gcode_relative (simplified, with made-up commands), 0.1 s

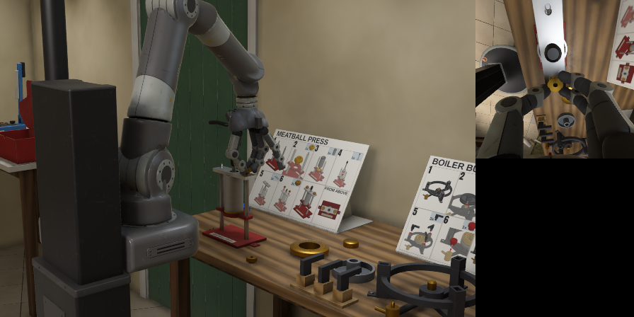R 524 188 238, 4 -1 -100, 99 -10 4, 14, tips 0 -20 175, 30 14 177, 0 18 177, -30 95 177. Base. Camera -641 -1216 654, 61 76 -21, 78 -62 0

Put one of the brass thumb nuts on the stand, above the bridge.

G91 G1 X0.0 Y0.0 Z0.0 A0.0 B0.0 C0.0 S17.7
M100 (thumb) 0.0 -1.6 0.2
M100 (index) 0.0 1.7 0.2
M100 (middle) 0.0 1.7 0.2
